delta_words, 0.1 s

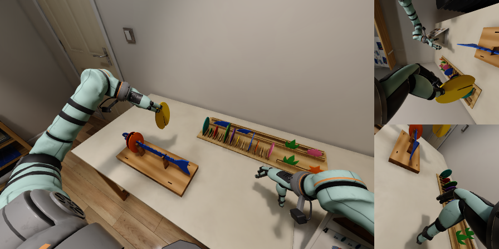R 238 481 206, 0 100 0, -35 0 94, 81, tips 13 -11 103, 18 88 105, 3 89 106. L -133 323 449, 40 74 55, -84 5 55, 1, tips 13 -32 104, 18 -46 105, 4 -46 105. Base. Head 30 37. Camera 1394, -4 67 74, 100 5 0

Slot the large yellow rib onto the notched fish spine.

R right 0 tipaway 0t500500499i500501500m500499500 L left 55 up 2 away 8 tipaway 0 close 1t501495499i500502499m500502499 B500500500
